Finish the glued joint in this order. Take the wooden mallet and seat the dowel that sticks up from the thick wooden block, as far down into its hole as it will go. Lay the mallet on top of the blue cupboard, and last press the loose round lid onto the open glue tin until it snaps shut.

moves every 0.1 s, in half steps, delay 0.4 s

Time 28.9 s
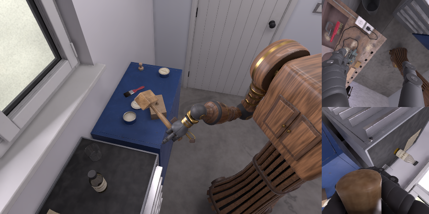C549 R502712376430566473469437429000t500488642i523471556m500496647r477468552e616709420 L580615157500600500469500595126t500576645i523426647m500426647r477426647e631571225

R482460541489522527500
R482458541487522527500m500493374
R478452541485520528500t500524492
R474450542485516528500
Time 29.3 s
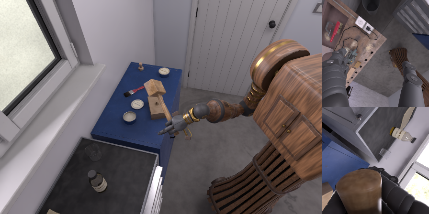C549 R497705385415549482468424443000t500488642i523471556m500496647r477468552e620708425 L581615157500600500469500595126t500576645i523426647m500426647r477426647e631571225

R470446543485514528500
R468442541485512528500
R463438540483508528500
R459436541481506528500
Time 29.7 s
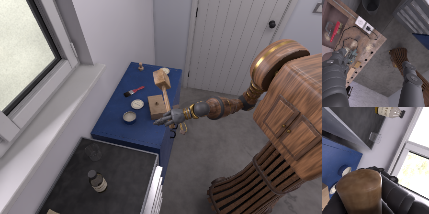C549 R492695394405528490478411460000t500488642i523471556m500496647r477468552e621706434 L580615157500600500469500595126t500576645i523426647m500426647r477426647e631571224

R459436539483506524500
R465438536484504522500
R470448531489502517500
R478460523494500511500
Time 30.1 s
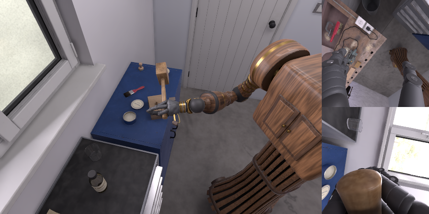C549 R484682403400506495496403477000t500488642i523471556m500496647r477468552e615702446 L580615157500600500469500595126t500576645i523426647m500426647r477426647e631571224

R487474515497500507500
R495486507
hold
hold
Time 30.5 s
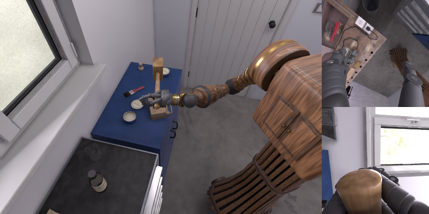C549 R476669410401489497511401491000t500488642i523471556m500496647r477468552e605696456 L580615157500600500469500595126t500576645i523426647m500426647r477426647e631571224

R504498499508500498500
R502498500510500498500
R502502502 L502502500
R502512502507500496500e500506502 L502512500e502508500
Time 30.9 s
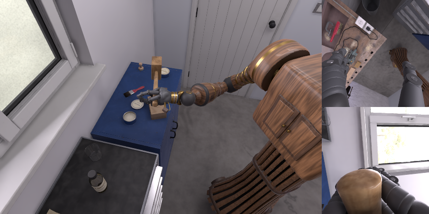C549 R475667412401486497514401494000t500488642i523471556m500496647r477468552e603694459 L580615157500600500469500595126t500576645i523426647m500426647r477426647e631571225

R502524500e498522502 L502526500e502524500
R500536500e498536502 L502540500e502538500
R500546502e502542502 L502548498e504542499
R502546502e502540502 L502546498e504540499
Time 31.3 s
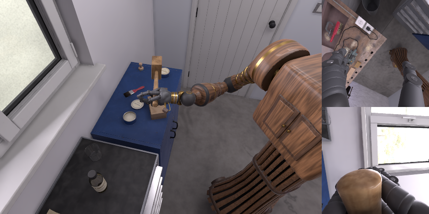C549 R475668412401486497514401492000t500488642i523471556m500496647r477468552e603695459 L580616157500600500469500595126t500576645i523426647m500426647r477426647e631571224

R502540502e501538504 L502540500e502540500
R502536502e497536505 L502538502e500540500
R502538502507500496500e499536504 L502540502e500540500
R502536502e499536504 L502538500e500538500
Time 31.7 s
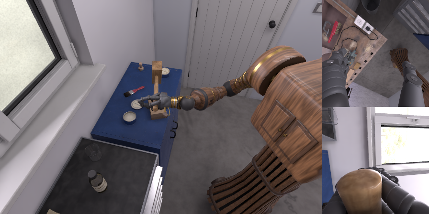C549 R475677412401487497513401492000t500488642i523471556m500496647r477468552e604702458 L580625156500600500469500595126t500576645i523426647m500426647r477426647e632578224

R502534502e497534507 L502536500e500538500
R502534500e497536507 L502538500e500540500
R500536502e497538505 L502538500e498540500
R500532502e497536507 L502534500e498540500
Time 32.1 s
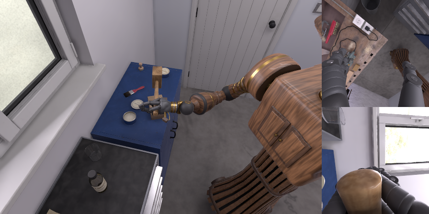C549 R475686412401487497513401491000t500488642i523471556m500496647r477468552e604711457 L581634157500600500469500595126t500576645i523426647m500426647r477426647e632587224

R502522502e494530511 L502524500e495536503
R502508502e496516509 L502510500e495520503
hold
R502498502
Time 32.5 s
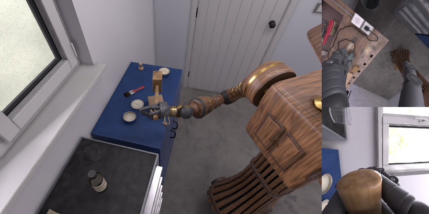C549 R475695412401487497513401491000t500488642i523471556m500496647r477468552e604720458 L581643157500600500469500595126t500576645i523426647m500426647r477426647e632595224

hold
hold
R510500490515500503500
R517522484
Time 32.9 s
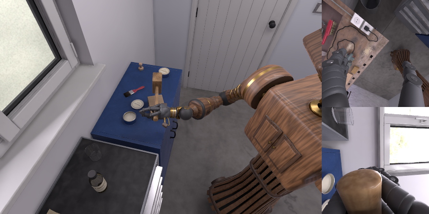C549 R475697412401487497513401491000t500488642i523471556m500496647r477468552e603724459 L580645157500600500469500595126t500576645i523426647m500426647r477426647e631600224

R511632492478494480500
R502722502444490458500 L502500500
R503568504485498487500
R503368504535506523500i500541466r500545467
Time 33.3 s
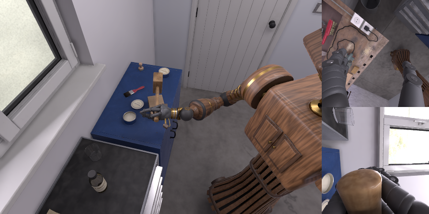C549 R476698410401485496515402487000t500488642i523471556m500496647r477468552e604725458 L580645157500600500469500595126t500576645i523426647m500426647r477426647e632600224

R493436504507498515500r500544468
R493644506454492473500t500523493r500547469
R502598502470496482500
R509372496532504524500t500523492
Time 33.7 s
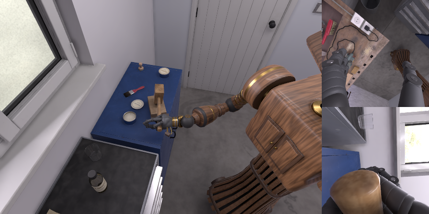C549 R478715409400496496505400496000t500489642i523469552m500497647r477468551e612729450 L582646156500600500469500595126t500576645i523426647m500426647r477426647e632600224

R502400500515502523500t500523492r500545467
R493608506461496481500r500547469
R495630507460498476500
R504412497522504516500
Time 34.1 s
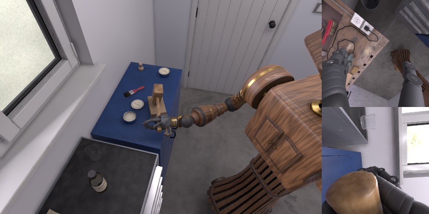C549 R477718409400498495502400496000t500489642i523467550m500497647r477468550e612729451 L581646156500600500469500595126t500576645i523426647m500426647r477426647e632600224

R505376497524502526500
R496556501474498493500
R497644507454496475500
R504460499508500509500
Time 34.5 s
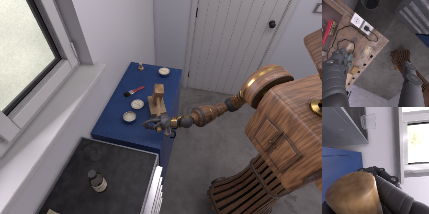C549 R477720410400500495500400498000t500489642i523467550m500497647r477468550e612729450 L581645156500600500469500595126t500576645i523426647m500426647r477426647e631600224

R504360499532504526500
R494512501486500501500
R495656505449496472500r500547470
R504510499494500499500
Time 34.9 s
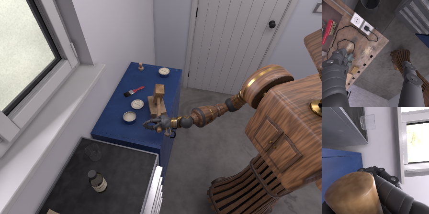C549 R477722410400500495500400500000t500489642i523467550m500497647r477467550e612729450 L581645156500600500469500595126t500576645i523426647m500426647r477426647e631600224

R508352498536504527500
R496470501498498509500
R493658507449494472500
R500558502480498492500
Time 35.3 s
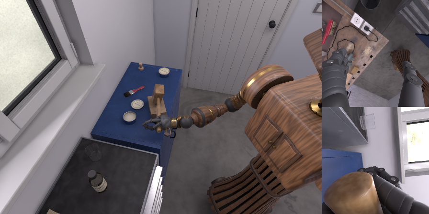C549 R476723410400499495501400504000t500489642i523467550m500497647r477468550e612730450 L580645157500600500469500595126t500576645i523426647m500426647r477426647e631600224

R507354496538504527500
R500432500508500517500r500544469
R493640506452496475500
R498596502468498484500
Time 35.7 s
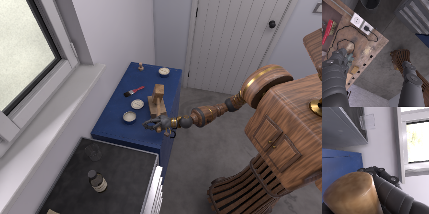C549 R477724410400501495499400502000t500489642i523467550m500497647r477468551e612730450 L581645157500600500469500595126t500576645i523426647m500426647r477426647e631600224

R507372496534504524500
R502400500519500521500
R495604505463496481500
R497624505461496478500
